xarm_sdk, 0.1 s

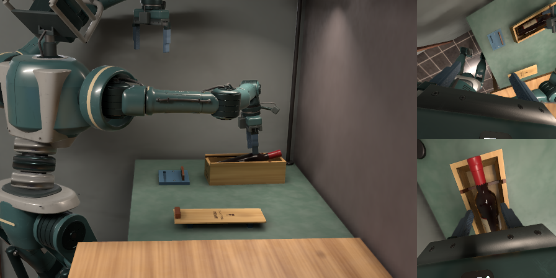R 556 -409 955, 7 -8 -99, -75 -66 0, 61. L 347 -122 1295, 0 0 -100, 0 -100 0, 110. Base. Camera -1060 -1216 1486, 82 50 -27, 53 -85 3
right.set_servo_cartesian([555.5, -409.2, 955.3, 179.8, -5.8, -48.5])
right.set_gripper_position(473)
left.set_servo_cartesian([347.1, -122.3, 1294.8, 180.0, 0.0, 0.0])
left.set_gripper_position(850)
base.move(0.0, 0.0, 0.0)

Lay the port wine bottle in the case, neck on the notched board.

right.set_servo_cartesian([578.2, -436.2, 955.5, 179.9, -14.5, -48.5])
left.set_servo_cartesian([347.5, -122.5, 1294.7, 180.0, 0.0, 0.0])
base.move(0.0, 0.1, 0.0)
